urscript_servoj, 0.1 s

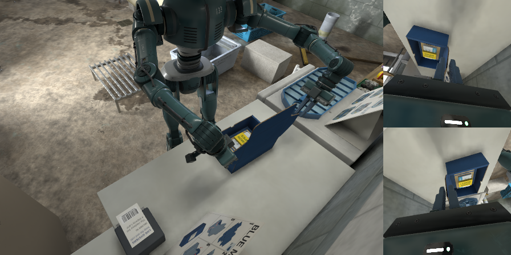R joints 80 16 -67 36 97 -90 -81, 622 -121 196, -9 49 -87, -99 -17 1, 9. L joints 69 52 -62 80 99 -81 -53, 544 256 200, 10 -48 -87, 98 22 -1, 12. Torso joints 479. Base. Camera 924 -400 802, -58 27 -77, 37 93 4
servoj([1.4042, 0.2746, -1.1675, 0.6284, 1.7014, -1.5763, -1.4091]) # right
rq_move(233) # right
servoj([1.2091, 0.9048, -1.0848, 1.4026, 1.7341, -1.4158, -0.9211]) # left
rq_move(227) # left
set_torso([0.479])
set_base([0.000, 0.000, 0.0000])

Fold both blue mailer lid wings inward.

servoj([1.3145, 0.3268, -1.1947, 0.8058, 1.6889, -1.4435, -1.2562]) # right
rq_move(240) # right
servoj([1.1259, 0.9017, -1.1044, 1.4841, 1.6619, -1.2776, -0.7819]) # left
set_torso([0.482])
set_base([0.000, 0.000, 0.0001])
